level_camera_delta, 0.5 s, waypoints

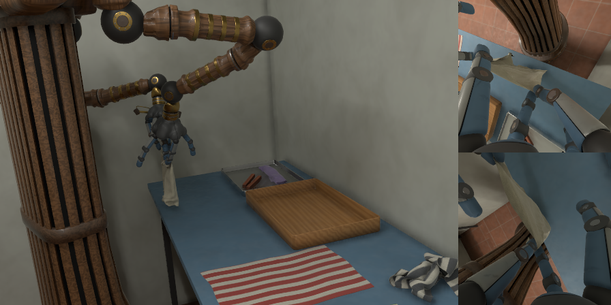R -284 483 1774, -21 94 26, 51 34 -79, 0, tips 0 -5 181, 116 0 177, -3 12 184, -116 0 177. L -333 478 1973, 1 91 -41, -99 7 14, 0, tips 0 9 182, 123 0 175, 0 -7 182, -116 0 177. Base. Camera 725, -2 26 97, 100 8 0

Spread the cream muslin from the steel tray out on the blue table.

R522530507495500498501t500522488i500500500m503466479r500500500 L522533507508502500501t500476485i507500495m500531481r500500500 B500500500
